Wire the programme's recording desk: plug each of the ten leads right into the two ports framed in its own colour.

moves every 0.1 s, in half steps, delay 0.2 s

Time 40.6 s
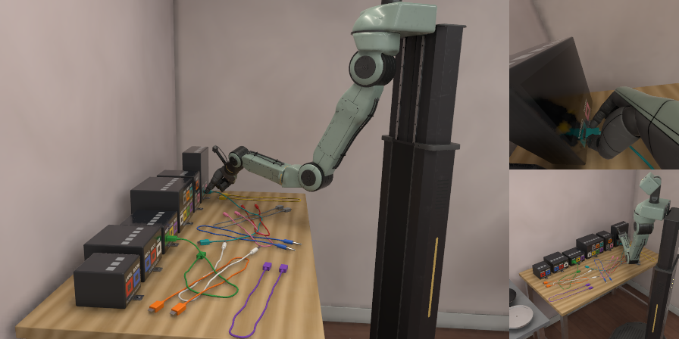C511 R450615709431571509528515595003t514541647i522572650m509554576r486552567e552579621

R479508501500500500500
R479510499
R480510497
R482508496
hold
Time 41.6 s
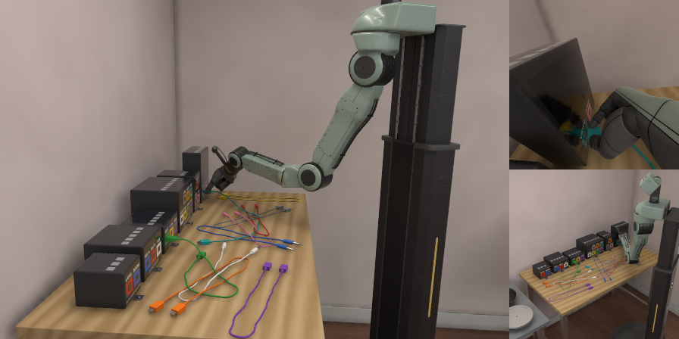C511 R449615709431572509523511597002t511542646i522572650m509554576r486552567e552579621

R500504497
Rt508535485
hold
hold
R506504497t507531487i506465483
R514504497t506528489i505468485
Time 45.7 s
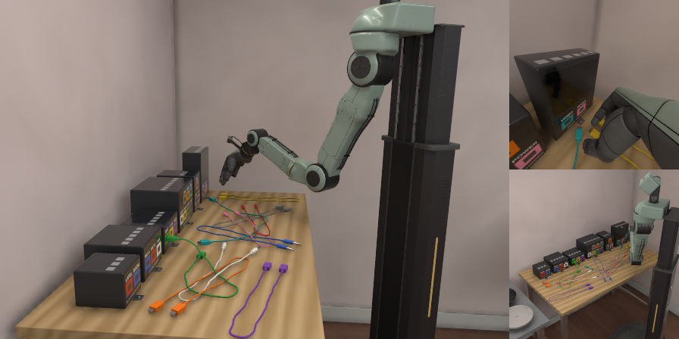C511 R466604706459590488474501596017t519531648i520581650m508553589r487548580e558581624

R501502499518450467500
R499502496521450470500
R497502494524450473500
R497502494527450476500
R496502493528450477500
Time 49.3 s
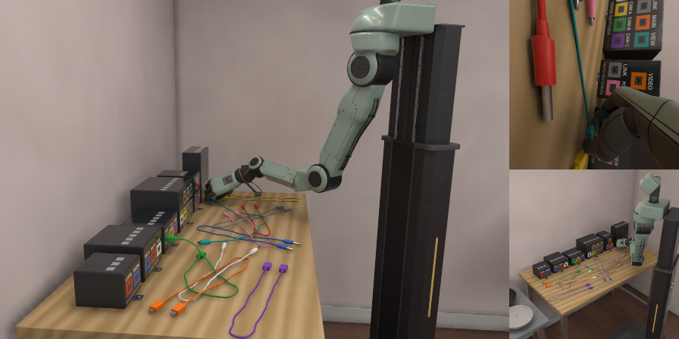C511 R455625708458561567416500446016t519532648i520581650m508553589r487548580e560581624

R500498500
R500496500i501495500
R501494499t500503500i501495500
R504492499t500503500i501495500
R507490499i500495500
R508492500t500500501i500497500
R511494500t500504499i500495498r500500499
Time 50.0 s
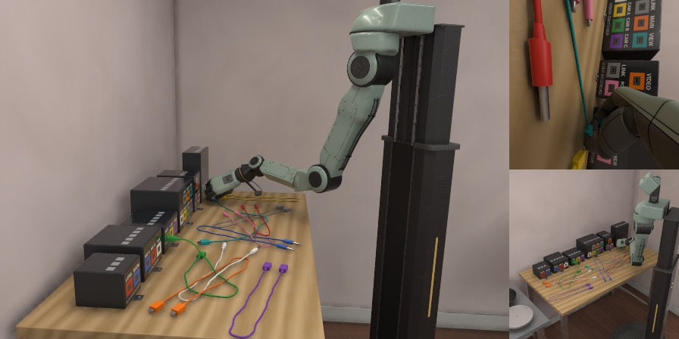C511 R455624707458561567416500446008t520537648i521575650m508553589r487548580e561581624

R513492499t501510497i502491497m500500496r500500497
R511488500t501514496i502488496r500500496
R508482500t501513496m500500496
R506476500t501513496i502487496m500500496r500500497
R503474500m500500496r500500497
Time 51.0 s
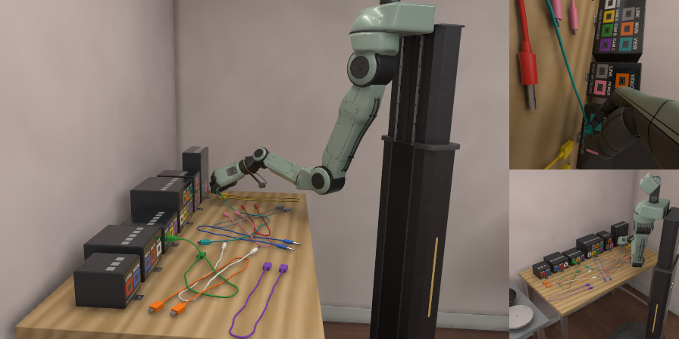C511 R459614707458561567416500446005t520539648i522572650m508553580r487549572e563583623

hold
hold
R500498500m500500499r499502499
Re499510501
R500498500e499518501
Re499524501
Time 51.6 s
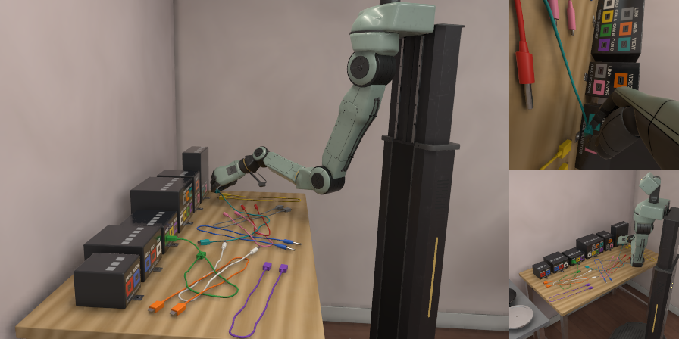C511 R459614707458561567416500446006t520539648i522572650m508554576r486551568e563582623

Re497528503
Re496532504
Re496534504
Re496536507
Re496536507
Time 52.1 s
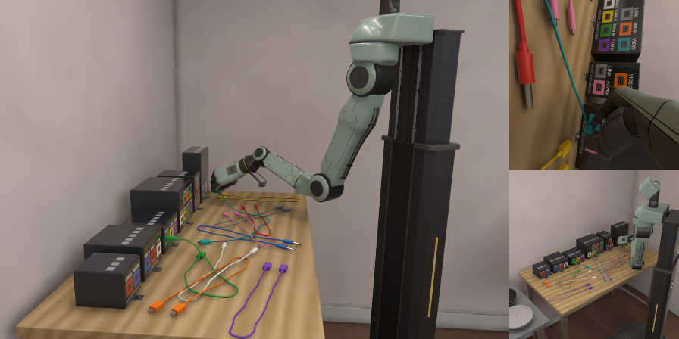C511 R459614707458561567416500446006t520539648i522572650m508554576r486552567e562589624

Re494536508
Re494534508
Re496530507
R500500500e496526507
Re494522506
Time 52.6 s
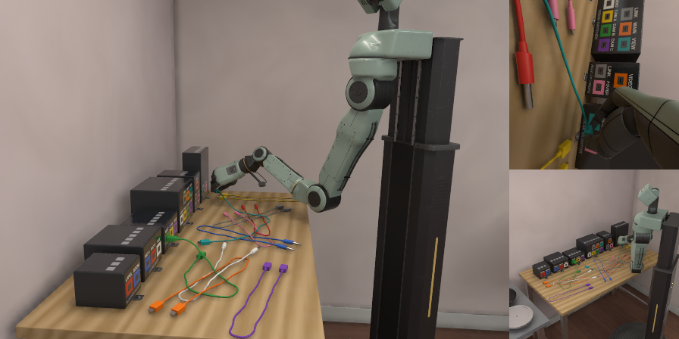C511 R459614707458561567416500446006t520539648i522572650m508554576r486552567e561601626

Re496518504
hold
hold
hold
hold
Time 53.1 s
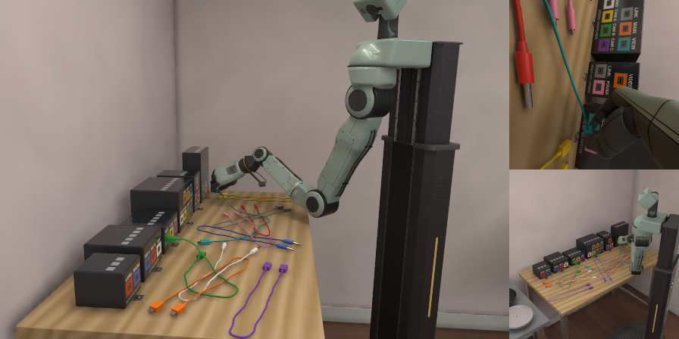C511 R459614707458561567416500446006t520539648i522572650m508554576r486552567e560605627

R501502499500492500500
R503500500499484501500t503519494i503481493
R506500503499476501500t503522493i503478492
R507500504497470500500t503523492
R506496503497462500500
R506496503497458500500
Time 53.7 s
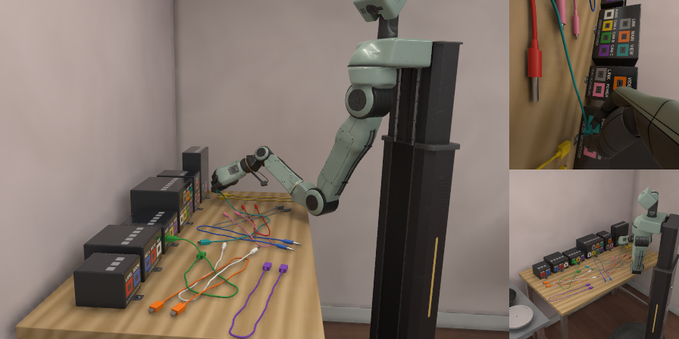C511 R460614707450561561422499437005t520539648i522572650m508554576r486552567e560603630

R506496506497456500500
R506498506496456499500
R506498506497456497500
R503498506499458499500
R499498504497460500500
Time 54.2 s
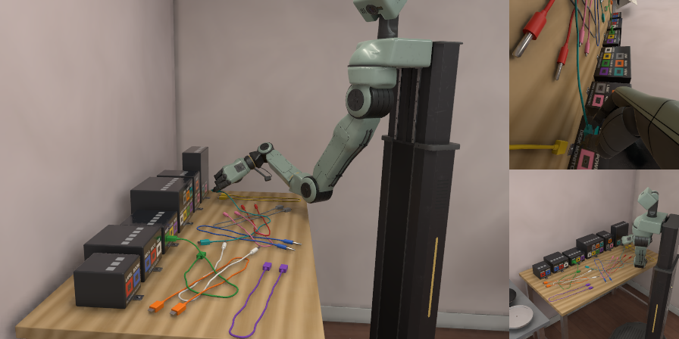C511 R460613707431562536452498412005t520539648i521572650m508554576r486552567e556595644

R493500504497464497500
R486504506497472497500
R480506503499482499500
R479508501500492497500t502519494i504480493
R480508500t502516495i503482494
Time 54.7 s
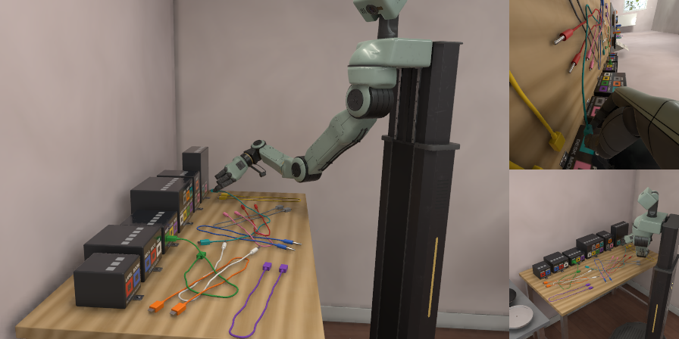C511 R458614707423563507488496401005t520539648i521572650m508554576r486552567e547577661

R489504500500500500500t501509498i502489497m500501499r500500499
Ri501490497
hold
Rm500500501
Rr500500501
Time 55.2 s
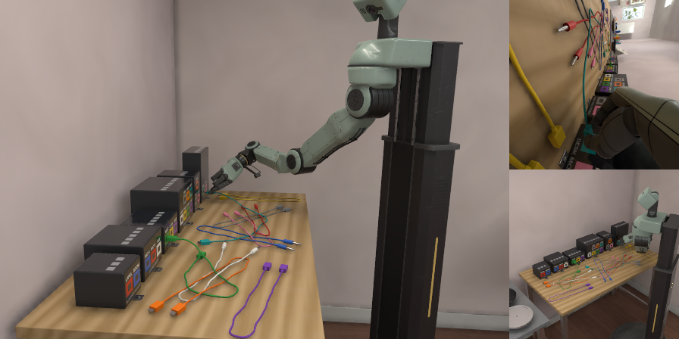C511 R455615707423563505490496401006t520539648i522572650m508555575r486552567e545574663

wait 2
R499498501503498500500
R497498503506498497500
R496498501508498497500
R496498501508496497500
R496498501
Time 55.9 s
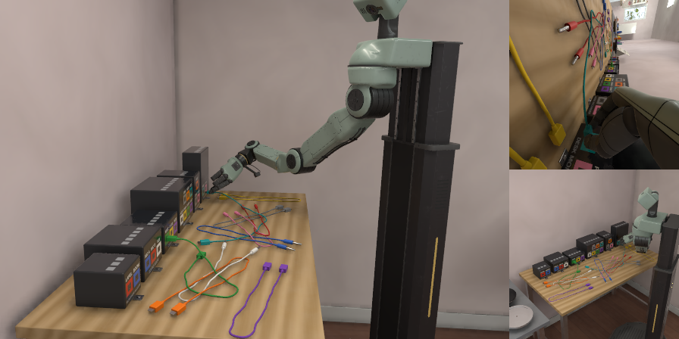C511 R455615707423564506491498400006t520538648i522572650m508555576r486552568e544573663

R493498501
R492500500
R492500500
R492500500
R492500500
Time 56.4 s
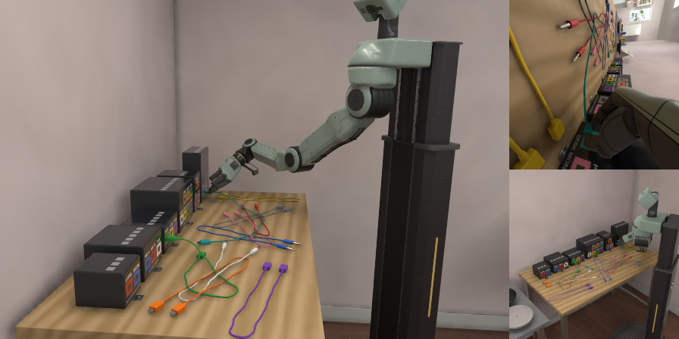C511 R453615708424565507492502400006t520538648i522572650m508555576r486552568e543572663

R492502500501500501500t500512496i502487496
Rt500515495i502485495
Rt500517495i502483494
Rt500519494i503480493
Rt501522492i504477491
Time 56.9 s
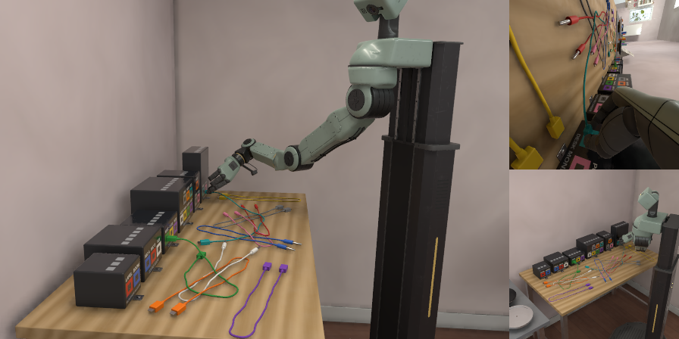C511 R452615708424564507492502400005t521539648i521572650m508555576r486552568e542571663

hold
R493500501504496499500t502533486i506467484
R490500501513492499500t503536484i507464482
R489500500514492500500t503537484i507463482
R487502501507494501500i506463481
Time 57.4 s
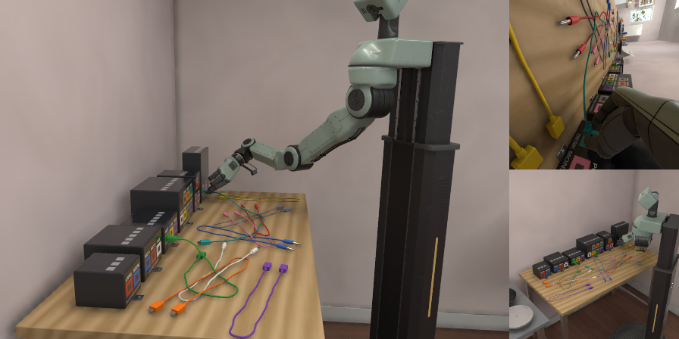C511 R452615708424565507494503400005t521540648i521572650m508555576r486552568e541570664

R484504501504496501500
R486504503504496501500i505473485
R493502501506496503500
R496498501504496504500t499493503i498509503m500498514r501496512
R496498499503498503500t499496503i498505503
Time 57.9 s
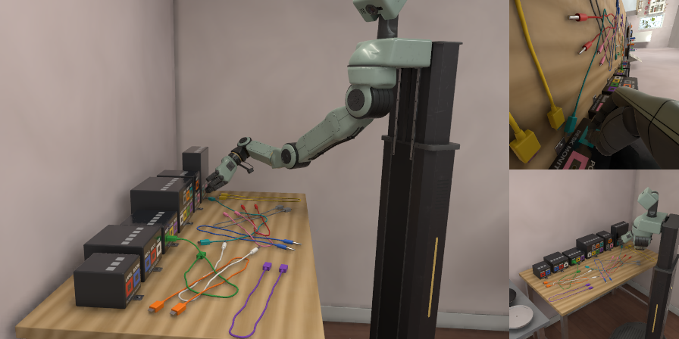C511 R449615708423563507499511401000t520550645i523561647m508555576r486552568e539568664

R494500497t500499503
Rt499500502i500499501
Rt499501501i500496500
R493502499t499501500
Rt499506498i501492497m500500499
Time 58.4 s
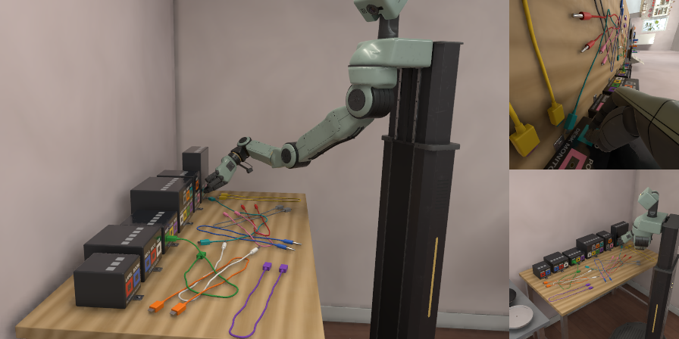C511 R449615708422562508501513401000t521549648i522567650m508553590r487548579e539568664

R499502499t501521492i504478491m500500496r500501497
Rt503534484i507466482r500500496
R497500500t504537481i508464480m500500496
Rt504535481m500500496r500500497
Rt504534481i508465480m500500496r500500497
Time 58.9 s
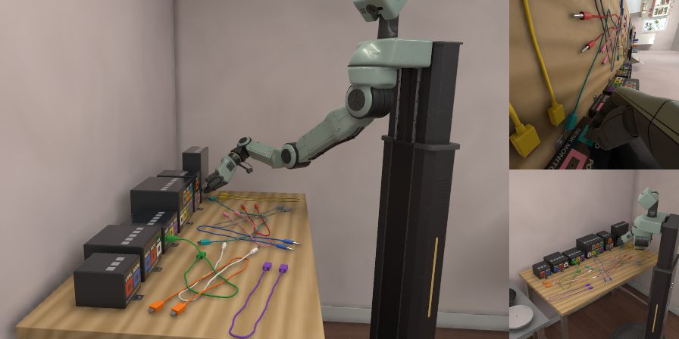C511 R449615708422562508501513401000t521552648i522564650m508553586r487549576e539568664

Rt504533481i508466480m500500496r500500497
Rt503526484i507472484m500500499r500500499
Rt500505494i502492495m500500503r500500503
Rt499482500i499515501m500500503r500500506
Rt498476502i498522503m500500503r500500506
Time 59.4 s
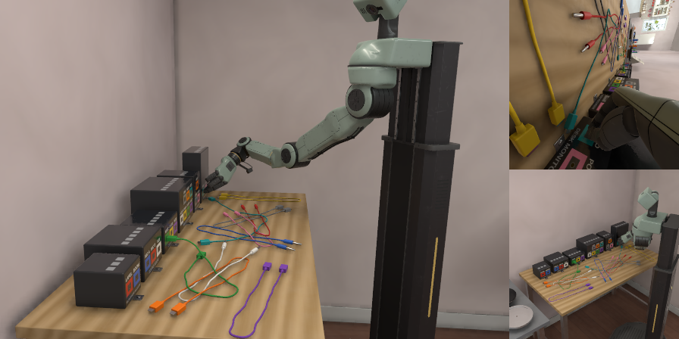C511 R448615708422562508501513401000t521552647i522564649m508553581r487548573e539568664

Rm500500503
Rt498484502
R499500501t497490502m500500503
Rm500500503
R503490500
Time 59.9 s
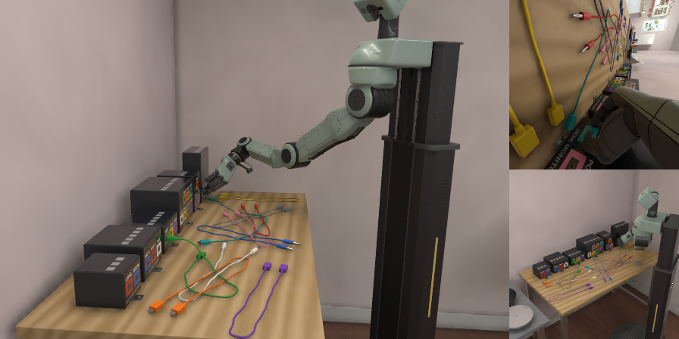C511 R449615708422562508501513401018t521532647i521585652m508553587r487548579e539569664

R510476499500502500500t496495502
R516474496499512501500t496499502
R517480494497524500500t499503500
R516486493494534500500t502505499
R513494493494542503500
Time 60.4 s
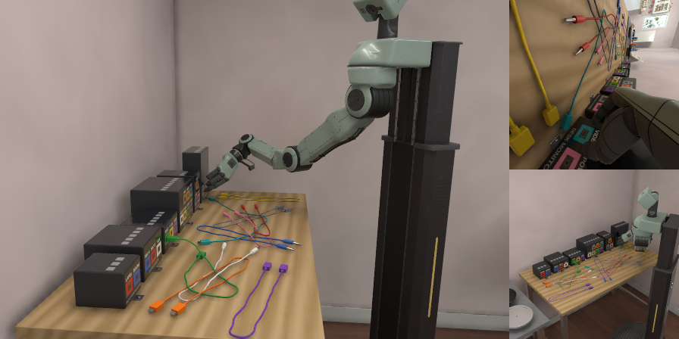C511 R451611708422562513494513401024t517526650i520585652m508553589r487548579e543577659

R510500493493546504500
R507502490493550504500t500501500
R506504492494554506500
R506506492494552506500
R506508494494546506500
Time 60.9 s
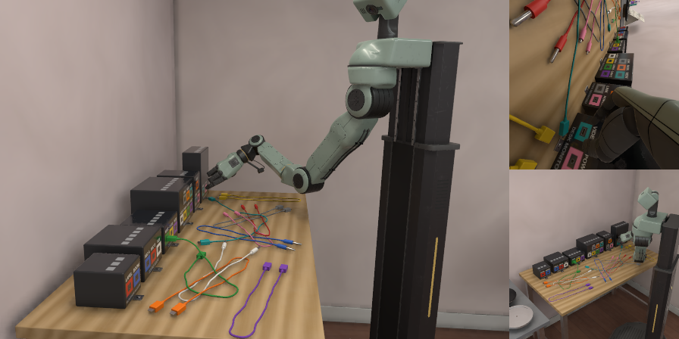C511 R454609707433562541452506412020t519531649i520585652m508553589r487548579e552594643

R504510496497540506500
R501512496499532504500
R501516496499520504500
R501518499500510503500
R501512501
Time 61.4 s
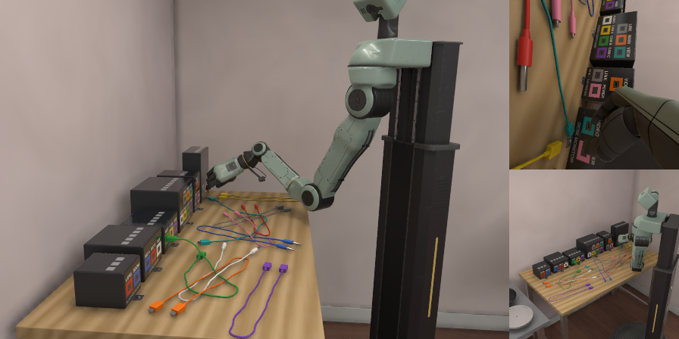C511 R456612707450562560424501435019t519531649i520585652m508553589r487548579e557601632

R500504500
hold
hold
R499510501
R497522506
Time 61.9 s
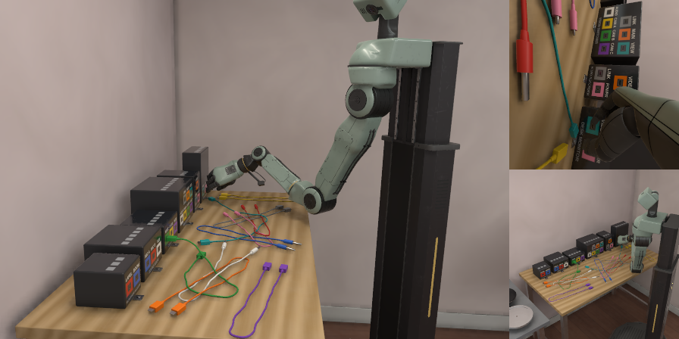C511 R456614707452562562421500439019t519531649i520585652m508553589r487548579e558603630

R496532507
R493534507
R496530504501498499500
R499524501
R500520500
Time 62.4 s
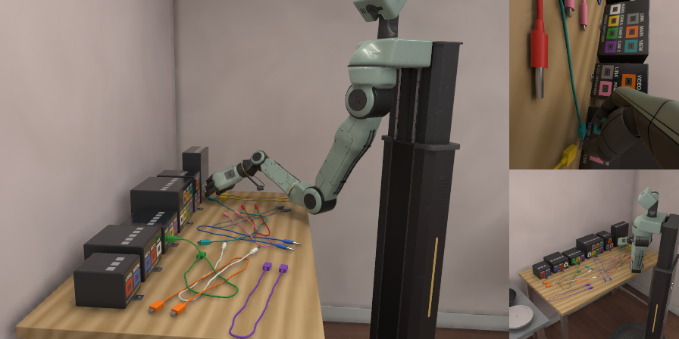C511 R455621708451562562421500439019t519531649i520585652m508553589r487548579e558603630

R500516500t501500500
hold
Ri500499499
Ri500498499
Ri500497499
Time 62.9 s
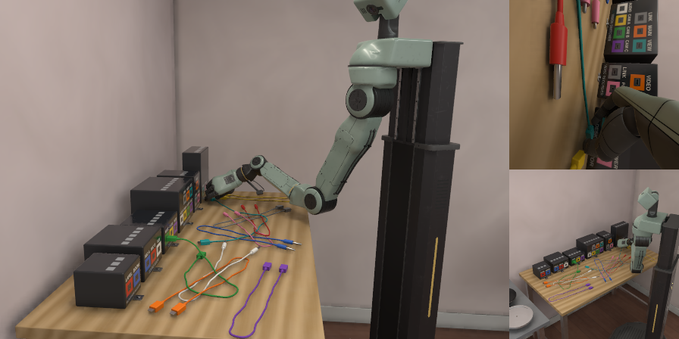C511 R455625709451561562422500438019t519531649i520585652m508553589r487548579e558603630

Rt500501500i501496500
Rt500504500i501494500
R501500501i501494500
Rt500504500i501492500
Rt500504500i501492500
R500500500i501491499
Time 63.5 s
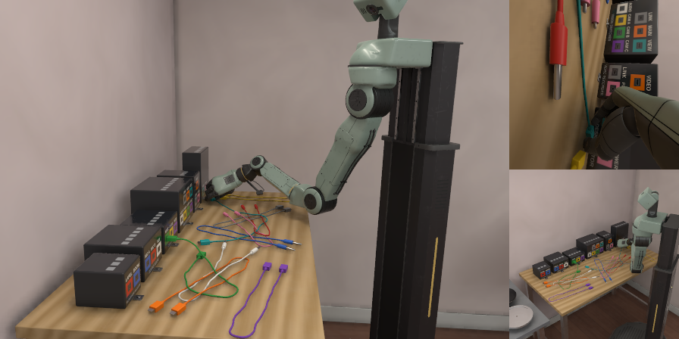C511 R455625709451561562422500438014t519534649i520582651m508553589r487548579e558603630

R500498500t500504500i502490499
R503494500t500504500i501491499
R503492500t500503499i501495499
R506492500t501509497i501492497m500500497r500500498
R510492499i501492497m500500496r500500496
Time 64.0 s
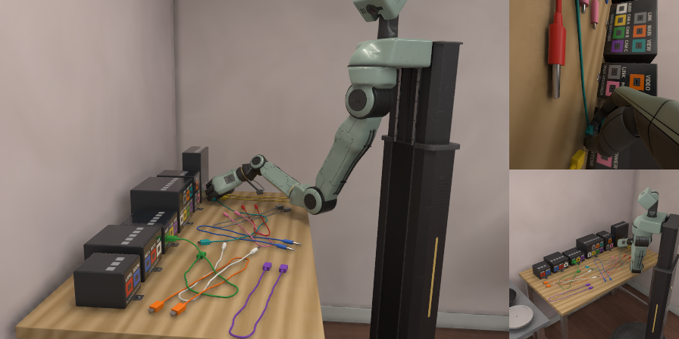C511 R455624709451561562422501438007t519537649i521573651m508553589r487548579e558603630

R513492499t501507498i501493498
R513492499m500500496r500500496
R513488499m500500496r500500497
R510482499m500500496r500500497
R506476500m500500496r500501497
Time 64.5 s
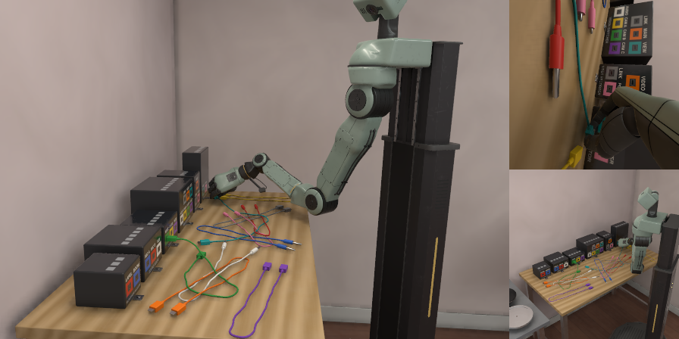C511 R458622708451561562422501438006t520538648i521573651m508553584r487549574e560604629

R503474500
R500474500m500501497r500501498
R500480500
R500488500r500501498
hold
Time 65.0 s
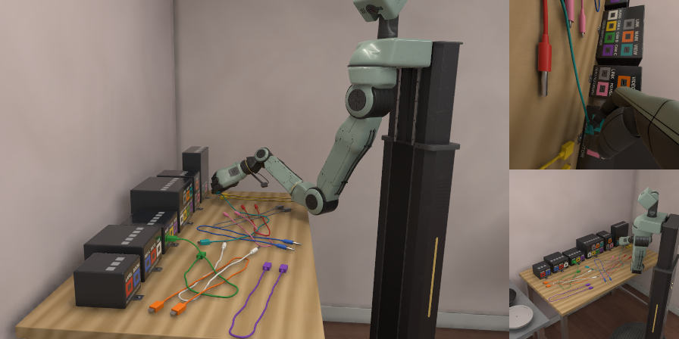C511 R459615708451561562422501438006t520538648i521573651m508554579r487550571e559603630

hold
hold
hold
R501490499500494500500t501510498i501490497
R503482500499486501500t501511497i501489496m500500499r499501499
R506484503499476501500t501512497i502488496m500500498
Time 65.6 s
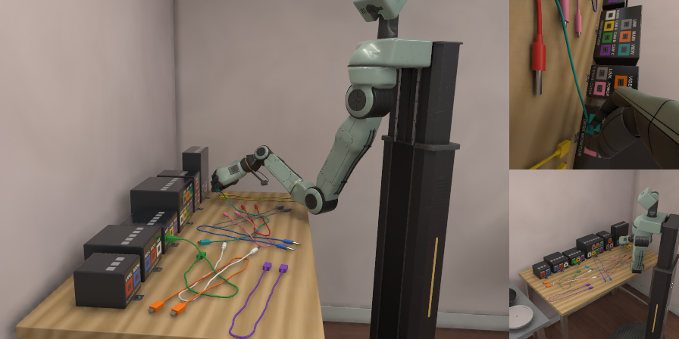C511 R460614708451562562422501437006t520538648i521573651m508554578r487551569e559603630

R506494503497466500500
R506500503497456500500t501514496i502486496
R507502504497452500500t502517495i503483495
R507504504494450500500t502519494i503481494
R504504504494450500500t503521493i504478492r500500499
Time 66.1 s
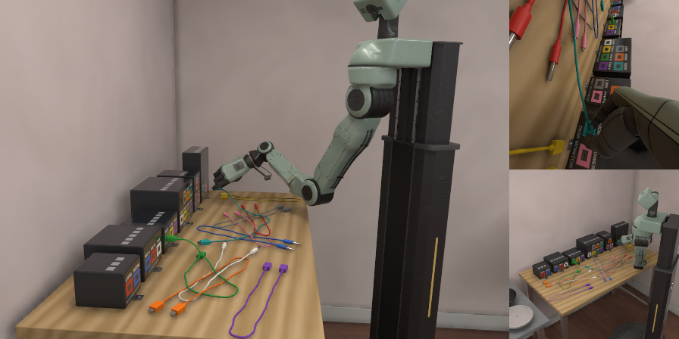C511 R460612708434562543445499417006t519539648i521572651m508554576r486552568e557598640

R501504504497454500500t503523492i504476491
R497504503499460499500t503524491i504475490
R492506503497470497500t503524492
R486508503497478497500
R480508503499486499500t503521493i504478492m500500499
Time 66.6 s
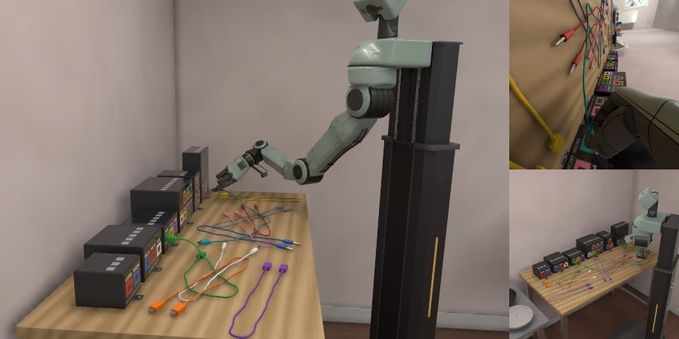C511 R460613707422562508487496401005t520539648i521572651m508554576r486551567e549579660

R476508501t503523492i504476491
R483506500t503521493i504478492
R494502500501500499500t502517495i503482494
Rt502511497i502488496
hold
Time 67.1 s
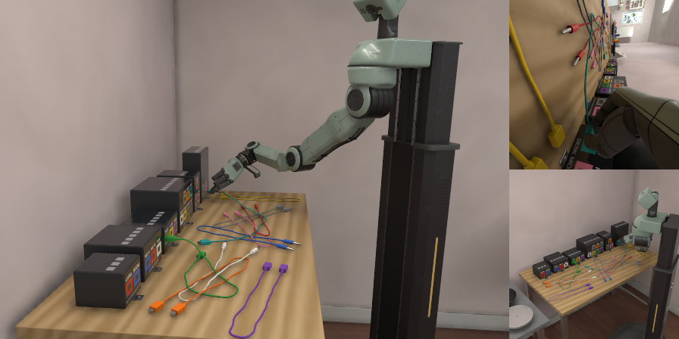C511 R455615707422563502493495400005t520539648i521572651m508554575r486551567e544572664

hold
hold
R496502501497502500500
R492502503
R490500501499502501500
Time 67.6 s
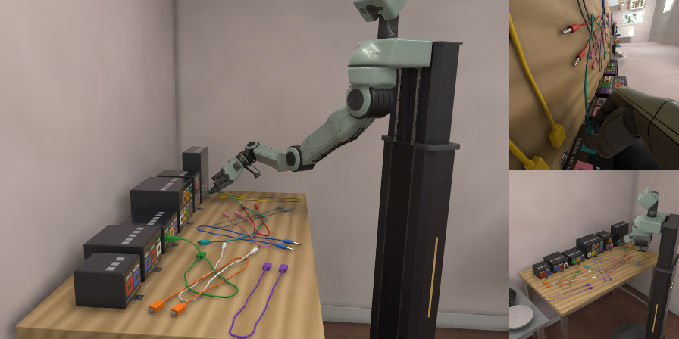C511 R455615708422563503493495400006t520539648i521572651m508554575r486551567e544572664

R490500501
R492500500
R492500500
R492500500
R492500500
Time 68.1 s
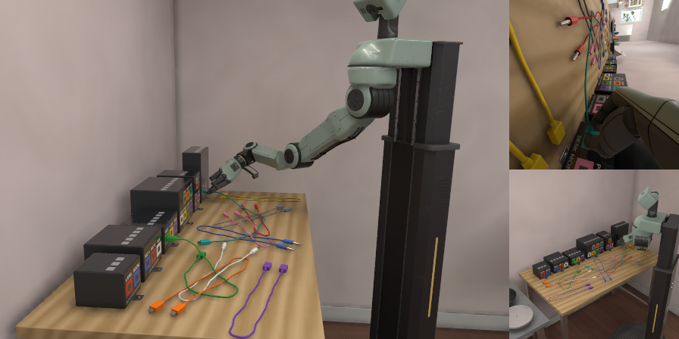C511 R453616708422563503492494401006t520539648i521572651m508554575r486551567e542569665

Rt501513496i502485495
Rt501516495i503483494
Rt501518494i503481493
Rt501521493i503479492
R494500500t502523492i504476491
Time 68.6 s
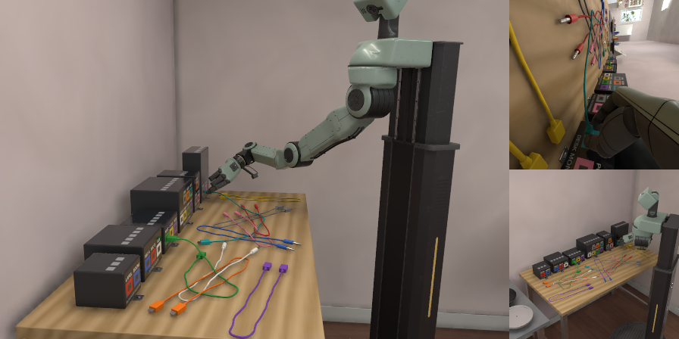C511 R452616708422563503492494401005t521539648i521572650m508554575r486551567e542568666

Rt502524492
Ri504475491
R497500500
R501500499
R506502500
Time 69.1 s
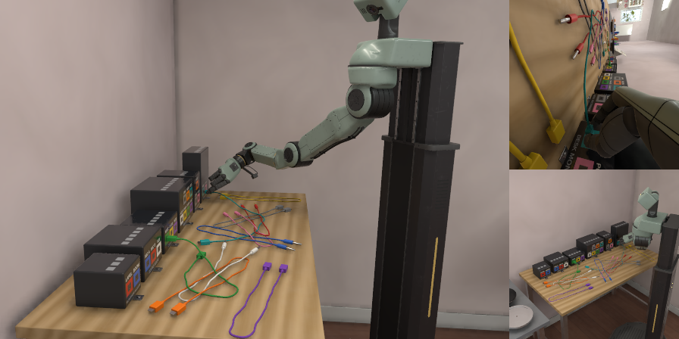C511 R452616708422563503492494401005t521540648i521572651m508554575r486551567e542568666

R510502499
R510500499t501519494i503480493
Rt500511497i502487496
Ri502488496
Rt501511497
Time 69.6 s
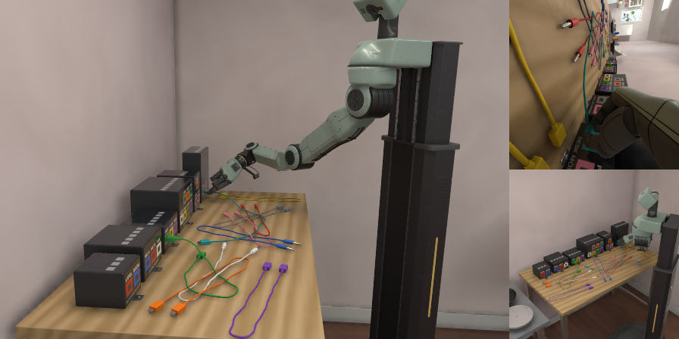C511 R454616708422563503492494401005t520539648i521572651m508554575r486551567e543570665

hold
hold
hold
R501498501
hold
hold
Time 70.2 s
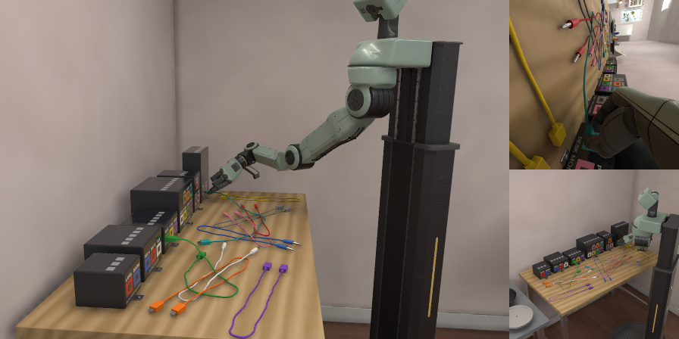C511 R454616708422563503492494401006t520539649i521572651m508554575r486551567e543570665

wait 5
R500500497500498497500
R500498497501496496500
R496498499
R493500499
R493500499
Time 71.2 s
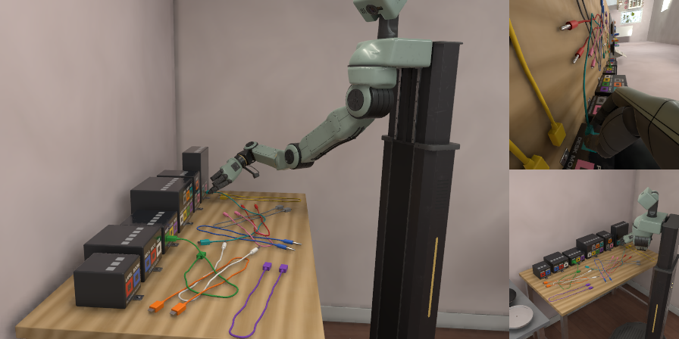C511 R454616708423564502493495400006t520539649i521572651m508554575r486551567e542569666

R493498501
R492500500
R492500500
R492500500t501514496i502486496
Rt501517495i503484495
